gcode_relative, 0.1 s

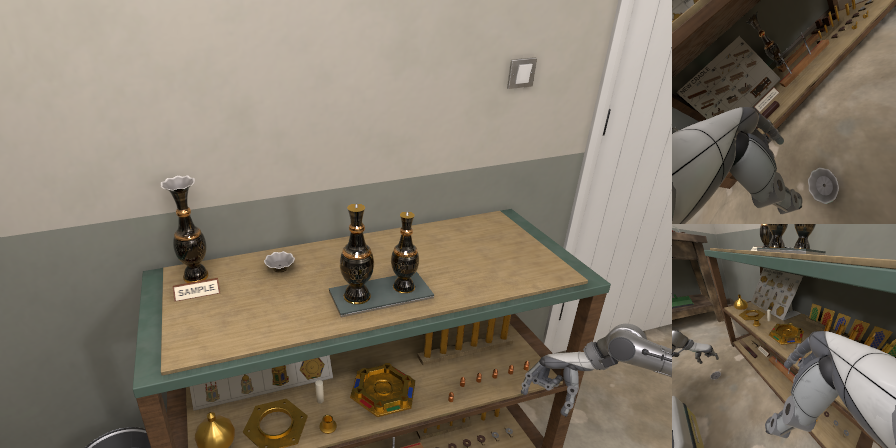R 494 -323 626, -25 43 -87, 87 50 0, 53, tips 11 3 134, 16 99 136, 7 47 80, -11 44 71. L 440 305 185, -1 0 -100, -97 26 1, 53, tips 11 -4 134, 16 -98 136, 7 -47 80, -11 -43 72. Base. Camera -200 371 1593, 85 -23 -48, -28 -96 -3

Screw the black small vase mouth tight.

T2 G91 G1 X-1.8 Y-1.0 Z-19.8 A0.0 B0.0 C0.0 S54.8
